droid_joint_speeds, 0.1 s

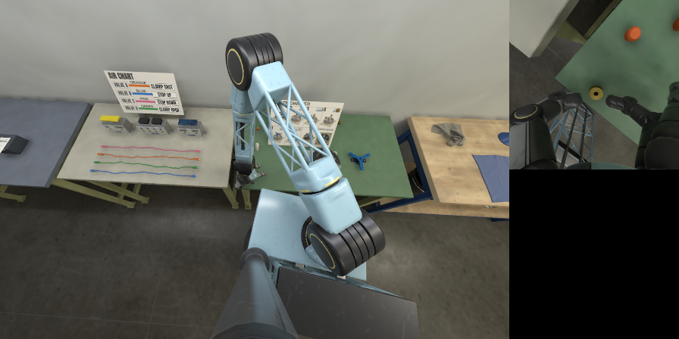R joints -41 65 11 126 43 -15 41, 324 342 25, 0 0 -100, 79 -61 0, 38, tips 0 -31 158, 30 124 157, 0 29 160, -30 124 157. Torso joints 845. Camera -4 217 1071, 37 9 -92, 23 -97 0

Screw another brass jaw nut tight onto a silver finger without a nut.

[-0.02, 0.00, -0.05, -0.06, 0.02, 0.07, -0.02, 0.75, 0.000, 0.000, 0.000, 0.000, 0.000, 0.000, 0.000, 0.000, 0.000, 0.000, 0.000, 0.000, 0.000]
